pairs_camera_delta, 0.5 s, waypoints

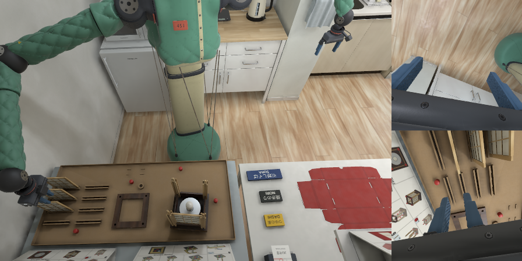R -627 287 908, 4 57 82, 0 -82 57, 24. L 804 -490 1321, 3 57 82, -97 21 -11, 110. Base. Camera 1146, -3 -57 -82

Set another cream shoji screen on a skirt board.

R: position x=-84 y=+25 z=+53 rotation rx=-0.2 ry=-1.0 rz=-0.7 | L: position x=-1 y=+0 z=-1 | base forward=+0 left=+0 turn_left=+0.0
